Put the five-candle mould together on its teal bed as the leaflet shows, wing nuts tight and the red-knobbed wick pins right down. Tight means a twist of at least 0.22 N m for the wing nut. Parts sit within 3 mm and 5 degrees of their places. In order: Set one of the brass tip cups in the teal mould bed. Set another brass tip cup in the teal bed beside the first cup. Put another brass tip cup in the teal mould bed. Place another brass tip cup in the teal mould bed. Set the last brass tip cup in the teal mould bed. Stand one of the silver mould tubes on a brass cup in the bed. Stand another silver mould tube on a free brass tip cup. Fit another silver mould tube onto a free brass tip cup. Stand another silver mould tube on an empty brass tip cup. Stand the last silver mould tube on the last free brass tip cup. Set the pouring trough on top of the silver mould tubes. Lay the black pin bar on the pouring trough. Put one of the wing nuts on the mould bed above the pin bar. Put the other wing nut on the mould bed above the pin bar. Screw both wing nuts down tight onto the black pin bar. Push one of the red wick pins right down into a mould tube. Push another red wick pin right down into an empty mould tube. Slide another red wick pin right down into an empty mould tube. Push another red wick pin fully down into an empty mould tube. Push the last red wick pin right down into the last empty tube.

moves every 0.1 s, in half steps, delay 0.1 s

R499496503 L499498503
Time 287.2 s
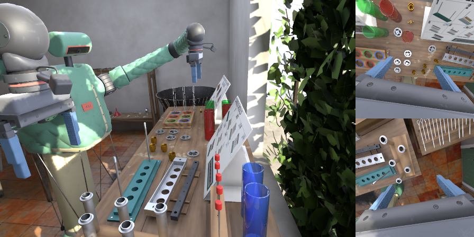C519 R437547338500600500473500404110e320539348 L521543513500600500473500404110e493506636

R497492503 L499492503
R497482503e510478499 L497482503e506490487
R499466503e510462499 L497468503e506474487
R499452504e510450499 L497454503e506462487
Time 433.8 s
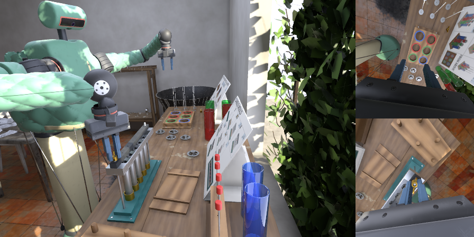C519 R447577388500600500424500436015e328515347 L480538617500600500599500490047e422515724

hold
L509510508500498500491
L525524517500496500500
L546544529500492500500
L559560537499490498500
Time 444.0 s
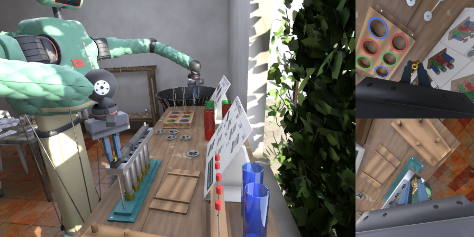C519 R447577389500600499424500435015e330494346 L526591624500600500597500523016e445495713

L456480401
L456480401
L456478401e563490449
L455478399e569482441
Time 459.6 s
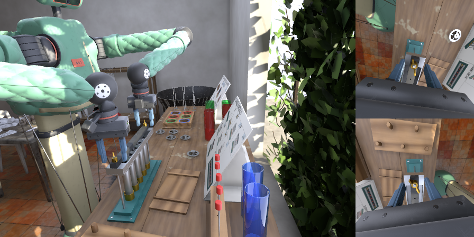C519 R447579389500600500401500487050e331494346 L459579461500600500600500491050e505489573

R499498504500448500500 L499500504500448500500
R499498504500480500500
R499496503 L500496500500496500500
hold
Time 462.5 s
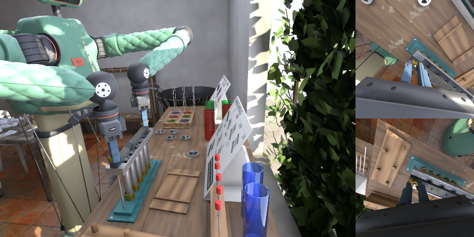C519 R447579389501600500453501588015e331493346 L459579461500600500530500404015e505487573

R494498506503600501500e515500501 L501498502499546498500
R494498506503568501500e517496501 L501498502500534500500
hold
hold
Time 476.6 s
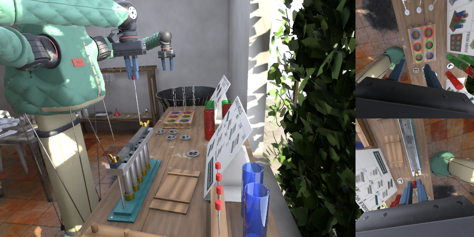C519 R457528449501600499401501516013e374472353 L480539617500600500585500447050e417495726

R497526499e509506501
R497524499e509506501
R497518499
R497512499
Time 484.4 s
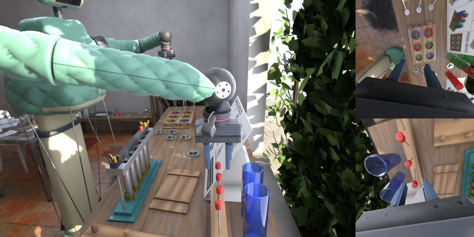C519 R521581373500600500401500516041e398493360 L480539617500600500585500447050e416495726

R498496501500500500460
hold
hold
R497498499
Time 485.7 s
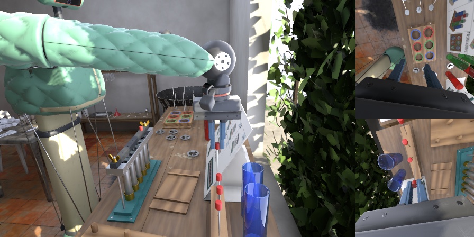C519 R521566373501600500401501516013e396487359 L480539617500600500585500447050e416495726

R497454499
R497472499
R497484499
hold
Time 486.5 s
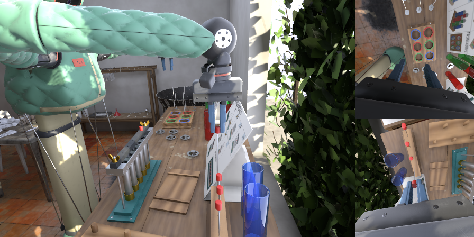C519 R521554373500600500401500516013e395483359 L480539617500600500585500447050e416495726

R480472515
R460464537
R439466556
R426466569e464488487
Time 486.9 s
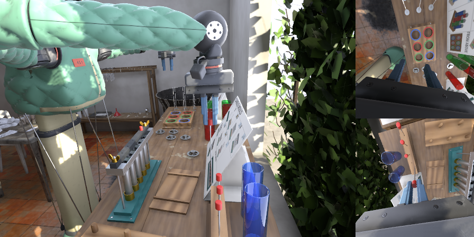C519 R516549378501600500401501516013e391482358 L480539617500600500585500447050e416495726

R422464570e465486489
R424466570e467490490
R424468570e467494490
R427468571e472490492
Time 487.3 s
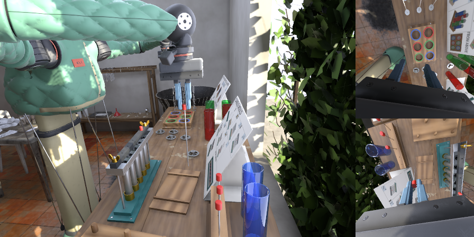C519 R500542394501600500401501516013e380479354 L480539617500600500585500447050e416496726

R425466572
R423464572
R423464572502500499500
R424466570
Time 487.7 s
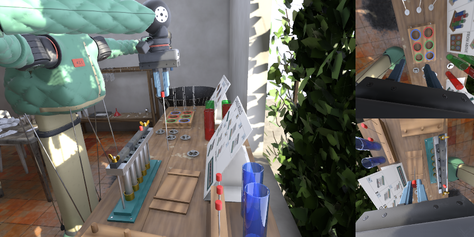C519 R484535409501600500401501516013e371477351 L480539617500600500585500447050e417495726

R424468570e485486499
R425466572
R425466572
R426470569
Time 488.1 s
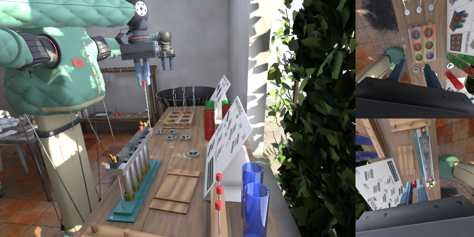C519 R469529424502600500401502516013e365475350 L480539617500600500585500447050e417495726

R432476561
R448490547e500490500
R465502533
R480508517
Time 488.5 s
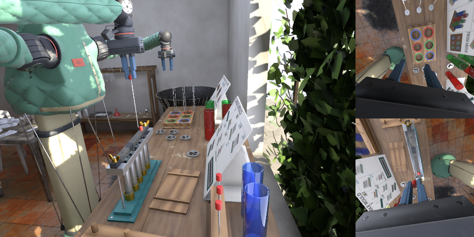C519 R456525436501600500401501516013e363473350 L480539617500600500585500447050e417495726

R491510505
hold
hold
hold
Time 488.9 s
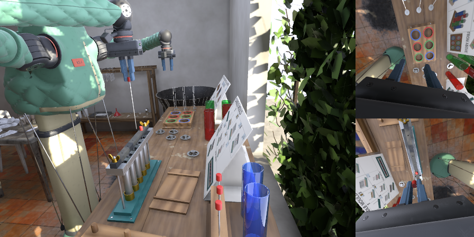C519 R455527438501600500401501516013e363474350 L480539617500600500585500447050e417495726

hold
hold
hold
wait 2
R497510497
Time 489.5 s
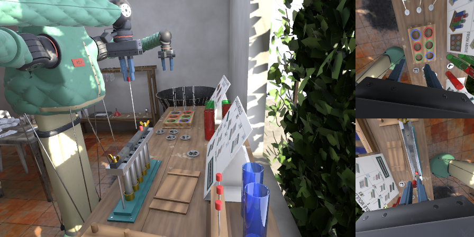C519 R455527438501600500401501516013e363474350 L480539617500600500585500447050e417495726

R497522497
R497526497
R497526499
R497520499
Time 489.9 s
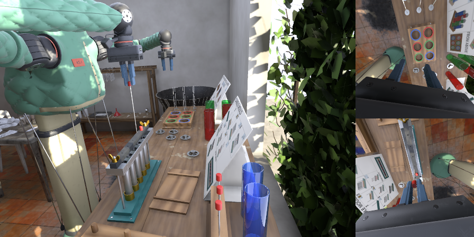C519 R455531437501600500401501516013e363475350 L480539617500600500585500447050e417495726

R497512499
R497504499
hold
hold
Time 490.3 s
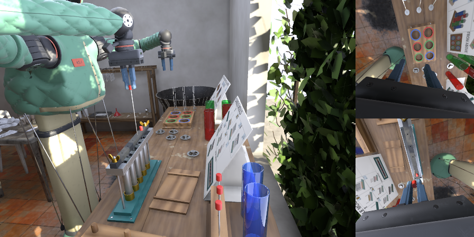C519 R455534437501600500401501516013e363477350 L480539617500600500585500447050e417495726

R496516499
R496536499
R497556499501500497500e506516498
R497566499e508518499
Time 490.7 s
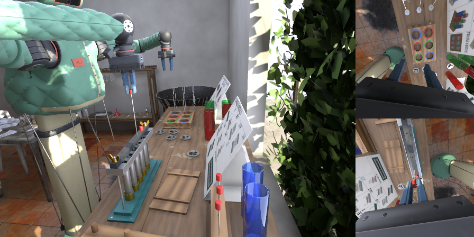C519 R455540437501600500401501516013e363478350 L480539617500600500585500447050e417495726

R497574497e513524500
R496574499e518524502
R496574499
R497572499
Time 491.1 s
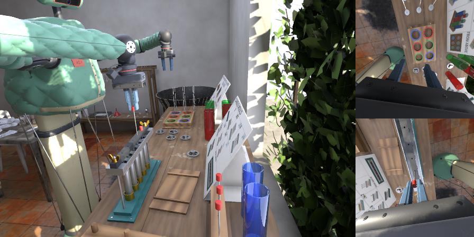C519 R455556437502600501401501516013e364482349 L480539617500600500585500447050e417495726

R497572499
R497568499
R496554499
R496538499
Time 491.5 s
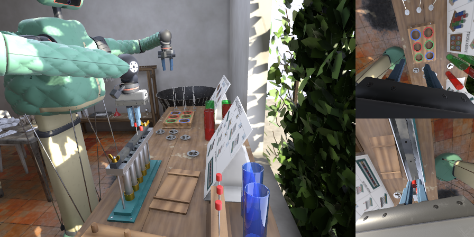C519 R455570437502600501401501516013e367489349 L480539617500600500585500447050e417495726

R497528499e513506502
R497524499e513502502
R497518499
R498512501
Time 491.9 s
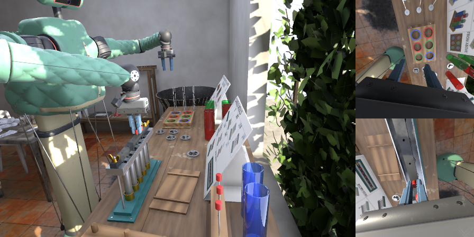C519 R455578437502600501401502516013e368491349 L480539617500600500585500447050e417495726

R498506501
hold
hold
R497502499500500500520
hold
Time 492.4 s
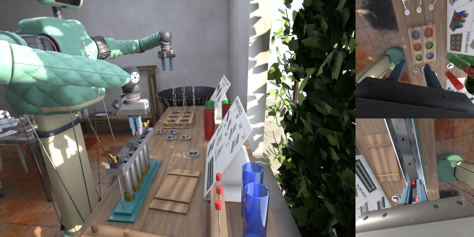C519 R455579437502600501401502516013e368491350 L480539617500600500585500447050e417495726

hold
hold
hold
hold
hold
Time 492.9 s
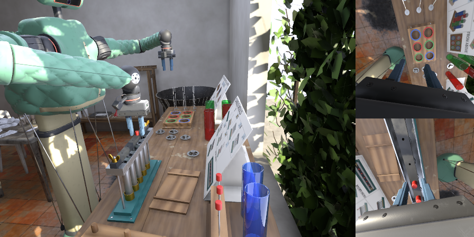C519 R455579437502600501401501516033e369491350 L480539617500600500585500447050e417495726

R497482499
R501464496
R514450478
R532446458500500500508
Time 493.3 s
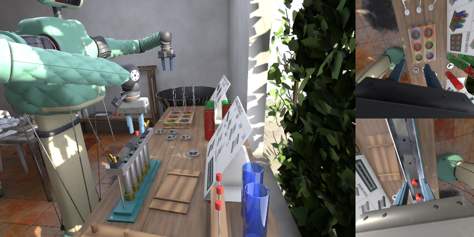C519 R455576437502600501401502516033e368490349 L480539617500600500585500447050e417495726

R549464437
R561486423e512490504
R565498417
R569496416
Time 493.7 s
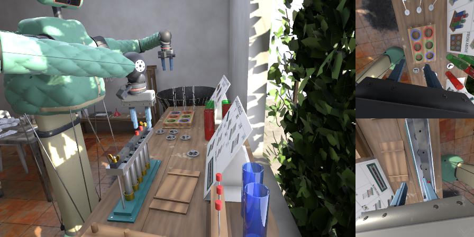C519 R463569427502600501401501516041e366488349 L480539617500600500585500447050e417495726

R565496417
R565496417498500501500
R566496419e537496509
R567496418e539494510
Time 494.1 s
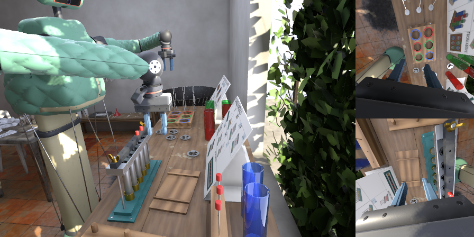C519 R480569407501600501401501516041e369488350 L480539617500600500585500447050e417495726

R567496418e542496511
R565496417e549502513
R566496419e551504514
R567498416e559502518
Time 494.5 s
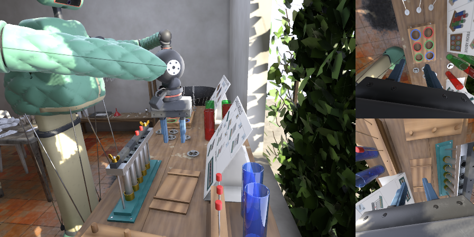C519 R495568390500600501401500516041e376487352 L480539617500600500585500447050e417495726

R566498419
R564494421
R561498425498500501500
R557500430
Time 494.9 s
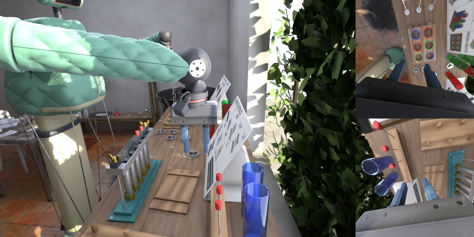C519 R509568372500600501401500516041e385487355 L480539617500600500585500447050e417496726

R544504447
R528508463
R513510481
R504506492
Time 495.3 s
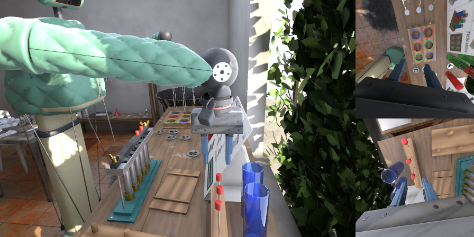C519 R519570360500600501401499516041e394489358 L480539617500600500585500447050e417496726

R499504498
R497500499
hold
hold
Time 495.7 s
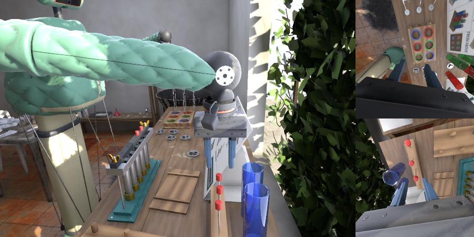C519 R520571359500600500401500516041e395490359 L480539617500600500585500447050e416496726

hold
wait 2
R494512502
R493528504e520512508
R495538504e520512510
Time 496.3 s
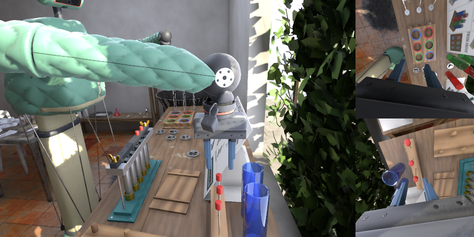C519 R520573359500600500401500516041e395490358 L480539617500600500585500447050e416496726

R497534503
R496526501
R498512501
hold
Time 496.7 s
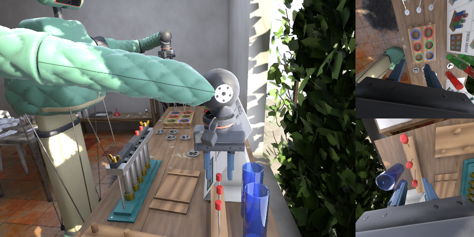C519 R520580360500600500401500516041e396492359 L480539617500600500585500447050e416496726

hold
R497496499500500500460
hold
R498498501
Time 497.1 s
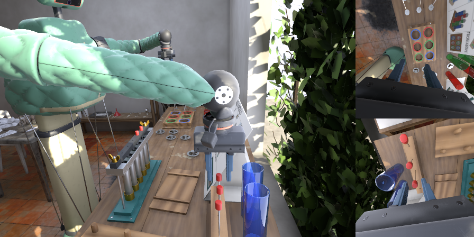C519 R520580360500600500401500516024e396493359 L480539617500600500585500447050e416496726

hold
hold
hold
R496482501
R496464501
